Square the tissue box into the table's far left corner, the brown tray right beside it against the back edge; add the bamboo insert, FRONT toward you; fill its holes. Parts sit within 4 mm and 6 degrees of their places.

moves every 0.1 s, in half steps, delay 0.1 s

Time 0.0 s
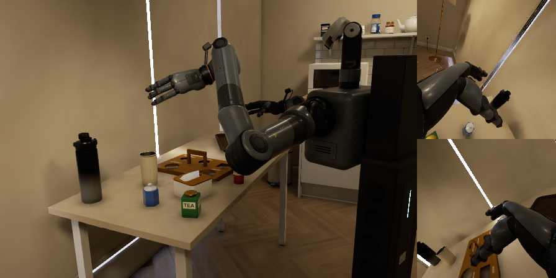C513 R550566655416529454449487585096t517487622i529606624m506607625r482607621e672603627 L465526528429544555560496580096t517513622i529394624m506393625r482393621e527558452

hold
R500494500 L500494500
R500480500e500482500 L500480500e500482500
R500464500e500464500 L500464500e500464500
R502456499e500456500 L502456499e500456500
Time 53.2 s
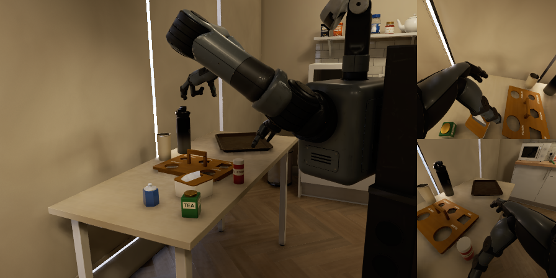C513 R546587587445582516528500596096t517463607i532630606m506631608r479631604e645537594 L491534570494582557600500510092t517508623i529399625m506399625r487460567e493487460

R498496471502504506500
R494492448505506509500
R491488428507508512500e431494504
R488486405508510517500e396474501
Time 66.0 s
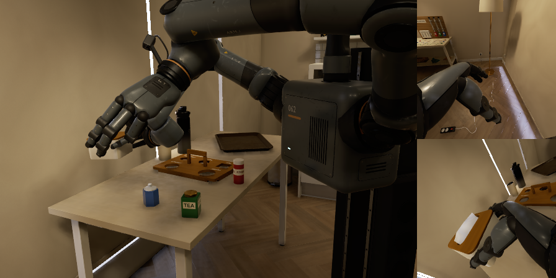C513 R426567520406535504505501600096t517484621i530610620m506607625r482606621e503499554 L463534395444582513523500597092t517508623i529399625m506399625r487460567e566488363

Ri502491503r500491502 L501500502 B504500552
Ri502491503r500491502 B503500546
Ri502491503r500491502 L500498503 B503500540
R502498503i502491503r500491502 B502500533
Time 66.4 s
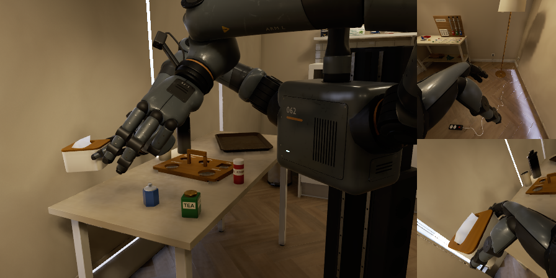C513 R420567494407535490490501599096t517484621i530610620m506607625r482606621e489499538 L475534375442582504508500600092t517508623i529399625m506399625r487460567e582488359

Ri502491503r500491502 B502500526
Ri502491503r500491502 B501500520
Ri502491503r500491502 L500500503 B501500513
R501500504i502491503r500491502 L500500503
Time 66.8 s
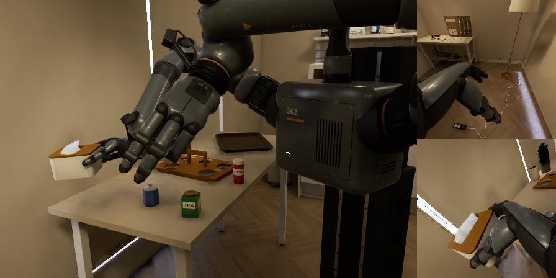C513 R418567480408535483482501598096t517484621i530610620m506607625r482606621e484499529 L482534366442582500500500600092t517508623i529399625m506399625r487460567e591488358

Ri502491503r500491502
Ri502490503r499491502
Ri502490503r499491502
R502498499i502491503r499491502
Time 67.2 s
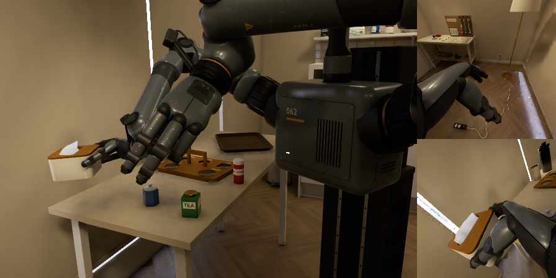C513 R418568480408535483482501598096t517484621i530610620m506607625r482606621e483499528 L482534366442582499500500600092t517508623i529399625m506399625r487460567e591488358

Ri502491503r499491502
Ri502491503r499491502
Ri502491503r499491502
Ri502491503r499491502
Ri502491503r499491502
Ri503490503r499491502
R495504509500502500500i503490503r499491502
R489512522501506502500i503491503r499491502
R480524542501510502500i503491503r499491502
